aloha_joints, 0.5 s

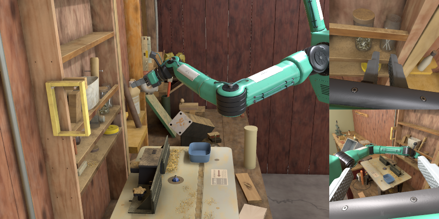R joints 76 13 -13 97 -59 85 -27, 465 -49 1010, -36 93 -9, 90 37 22, 110. L joints -25 78 33 99 25 -57 -118, 556 790 652, 64 67 -39, 72 -69 1, 17. Torso joints 836. Camera -905 1415 1069, 84 -44 -32, -48 -88 -5
[-0.433, 1.353, 0.576, 1.728, 0.432, -0.998, -2.062, 0.15, 1.328, 0.227, -0.235, 1.696, -1.024, 1.482, -0.476, 1.00, 0.836]

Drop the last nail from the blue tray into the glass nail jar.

[-0.566, 1.092, 0.806, 1.967, 0.565, -1.277, -2.253, 0.19, 1.331, 0.226, -0.236, 1.693, -1.024, 1.482, -0.475, 1.00, 0.835]
